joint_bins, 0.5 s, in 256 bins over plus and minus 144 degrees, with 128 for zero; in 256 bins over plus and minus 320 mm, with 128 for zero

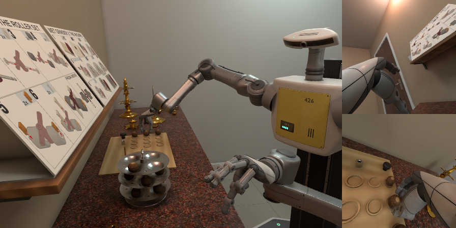R joints 56 107 -93 98 55 -41 92, 478 -784 47, 0 0 -100, 51 -86 0, 37, tips 14 24 134, 26 77 136, 7 78 136, -11 43 71. L joints 41 47 -48 115 -33 -71 94, 722 212 237, 89 2 -46, -44 -23 -87, 104, tips 9 10 133, 25 -111 135, 7 -113 136, -11 -44 71. Torso joints 579. Base. Camera 1027 575 558, -46 -85 -27, -87 49 -5

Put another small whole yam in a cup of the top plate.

127 128 128 128 127 129 129 69 128 128 128 128 126 128 128 124 128 128 128 128 128 128 128 128 128 128 128 255 128 128 128 128 128 128 128 128 128 128 128 128 128 128 128 128
